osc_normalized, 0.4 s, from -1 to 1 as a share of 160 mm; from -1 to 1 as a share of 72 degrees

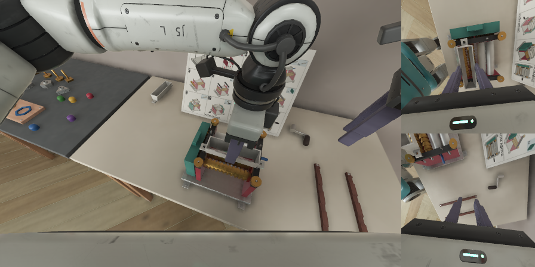R 350 -359 218, 0 0 -100, 73 -69 0, 37. L 328 -81 179, 0 1 -100, 94 -34 0, 41. Base. Head 0 53. Camera 144 0 494, 60 0 -80, 0 -100 0

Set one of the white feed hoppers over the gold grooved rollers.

[0.000, 0.000, 0.000, 0.000, 0.000, 0.000, 0.42, -0.003, -0.006, -0.038, 0.007, 0.000, 0.000, 0.51, 0.000, 0.000, 0.000, 0.000, 0.000]
